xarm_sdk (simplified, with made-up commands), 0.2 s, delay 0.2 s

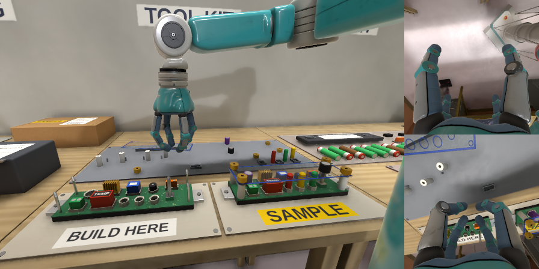R 436 -283 922, 1 1 -100, -98 19 -1, 24, tips 0 -19 122, 19 0 121, 0 18 121, -18 0 121. L 311 398 1149, 0 0 -100, 0 -100 0, 126, tips 0 73 123, 73 0 123, 0 -73 123, -73 0 123. Base. Head -46 17. Camera 142 -67 1058, 67 -69 -29, -72 -70 0
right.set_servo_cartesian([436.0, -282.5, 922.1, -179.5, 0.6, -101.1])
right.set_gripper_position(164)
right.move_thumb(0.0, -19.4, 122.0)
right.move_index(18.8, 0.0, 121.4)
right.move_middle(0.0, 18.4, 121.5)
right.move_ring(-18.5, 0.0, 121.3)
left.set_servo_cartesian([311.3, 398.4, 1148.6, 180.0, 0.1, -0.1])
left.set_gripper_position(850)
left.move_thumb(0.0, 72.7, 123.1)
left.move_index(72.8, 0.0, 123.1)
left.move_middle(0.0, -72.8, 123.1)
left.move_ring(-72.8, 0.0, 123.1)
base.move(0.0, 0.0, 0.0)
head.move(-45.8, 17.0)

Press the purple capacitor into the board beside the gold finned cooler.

right.set_servo_cartesian([447.9, -379.9, 921.7, -179.4, 0.1, -114.8])
right.set_gripper_position(179)
right.move_thumb(0.0, -20.1, 123.4)
right.move_index(20.7, 0.0, 123.0)
right.move_middle(0.0, 20.5, 123.1)
right.move_ring(-20.8, 0.0, 122.9)
left.set_servo_cartesian([311.4, 398.5, 1148.2, 180.0, 0.1, -0.1])
